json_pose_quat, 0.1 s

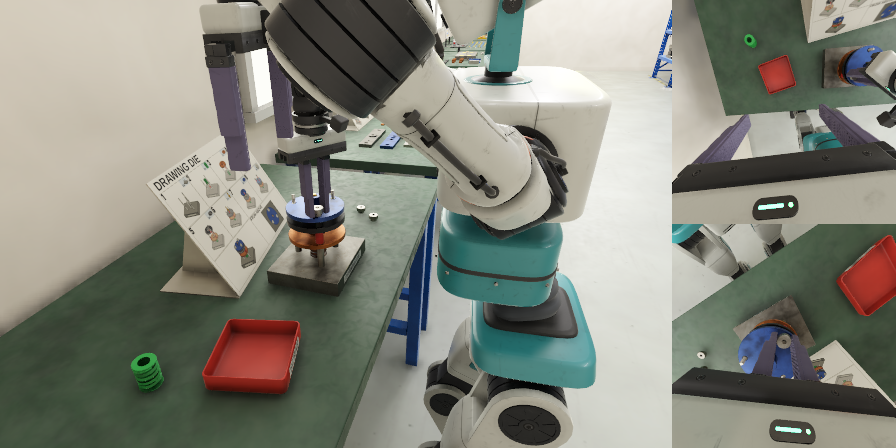R 393 -9 1018, 0 0 -100, 65 76 0, 25. L 366 238 1236, 0 0 -100, 0 -100 0, 128. Base. Camera 112 724 1394, 28 -84 -47, -96 -29 -5
{"right": {"position": [0.393, -0.009, 1.018], "rotation": [0.001, -0.349, -0.937, -0.001], "gripper": 0.025}, "left": {"position": [0.366, 0.238, 1.236], "rotation": [0.000, 1.000, 0.002, -0.001], "gripper": 0.128}, "base": [0.000, 0.000, 0.000]}

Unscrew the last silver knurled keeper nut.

{"right": {"rotation": [0.001, -0.103, -0.995, 0.000], "gripper": 0.000}}
